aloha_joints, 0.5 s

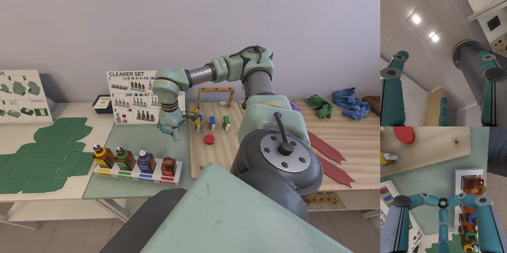R joints 90 70 -97 126 -126 101 118, 373 -336 174, 0 0 -100, 5 100 0, 18, tips 0 -18 133, 14 8 132, -15 8 132. L joints 135 85 -109 124 -127 141 -74, 304 429 348, -1 0 -100, 50 -87 0, 142, tips 0 82 147, 71 -41 147, -71 -41 147. Torso joints 425. Base. Head -52 47. Camera 73 -63 659, 41 -53 -74, -79 -61 0
[2.360, 1.488, -1.899, 2.163, -2.209, 2.467, -1.286, 1.00, 0.000, 0.082, 0.147, 0.071, -0.041, 0.147, -0.071, -0.041, 0.147, 1.563, 1.220, -1.702, 2.204, -2.201, 1.764, 2.067, 0.13, 0.000, -0.018, 0.133, 0.014, 0.008, 0.132, -0.015, 0.008, 0.132, 0.425, 0.000, 0.000, 0.000, -0.909, 0.826]

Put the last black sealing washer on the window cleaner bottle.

[2.362, 1.490, -1.898, 2.165, -2.210, 2.470, -1.287, 1.00, 0.000, 0.082, 0.147, 0.071, -0.041, 0.147, -0.071, -0.041, 0.147, 1.563, 0.858, -1.633, 2.152, -2.196, 1.839, 2.302, 0.02, 0.000, -0.015, 0.131, 0.010, 0.005, 0.129, -0.010, 0.005, 0.130, 0.425, 0.000, 0.000, 0.000, -0.907, 0.826]
